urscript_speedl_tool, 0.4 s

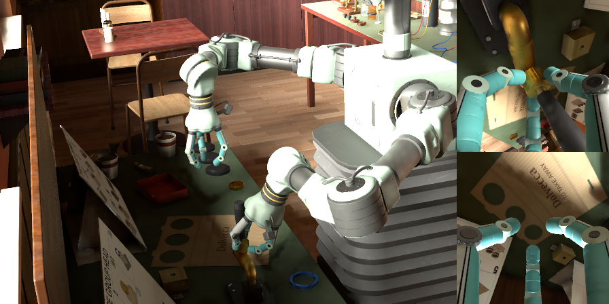R -107 726 1750, 0 100 1, 25 1 -97, 36, tips 0 -26 146, 23 13 147, -23 13 147. L -18 830 1480, -45 87 21, -76 -25 -60, 27, tips 0 23 146, 16 -9 144, -20 -11 146. Base. Camera 952, -3 37 93, 100 7 0

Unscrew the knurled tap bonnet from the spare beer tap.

speedl(in_tool([0.000, 0.000, 0.000, 0.00, 0.00, 0.00]), a=5) # right
rq_move(190) # right
set_thumb([0.000, 0.000, 0.000]) # right
set_index([0.000, 0.000, 0.000]) # right
set_middle([0.000, 0.000, 0.000]) # right
speedl(in_tool([-0.008, -0.006, 0.003, -0.62, 0.37, -1.27]), a=5) # left
rq_move(234) # left
set_thumb([0.000, -0.002, -0.001]) # left
set_index([-0.001, 0.002, -0.001]) # left
set_middle([0.001, 0.002, -0.003]) # left
set_base([0.000, 0.000, 0.000])
